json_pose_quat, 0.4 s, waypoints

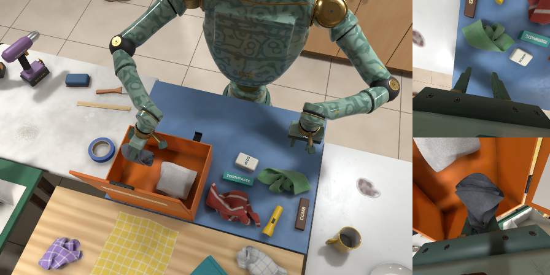R 561 -332 156, 33 -32 -89, 93 -2 36, 20. L 398 251 194, 0 0 -100, 0 -100 0, 44. Base. Camera 1058 97 1368, -46 -14 -88, -25 97 -2
{"right": {"position": [0.561, -0.332, 0.156], "rotation": [0.235, 0.715, 0.658, 0.016], "gripper": 0.020}, "left": {"position": [0.398, 0.251, 0.194], "rotation": [0.002, 1.000, 0.001, 0.000], "gripper": 0.044}, "base": [0.000, 0.000, 0.000]}

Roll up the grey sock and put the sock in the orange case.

{"right": {"position": [0.577, -0.332, 0.114], "rotation": [0.286, 0.711, 0.639, 0.068], "gripper": 0.018}}
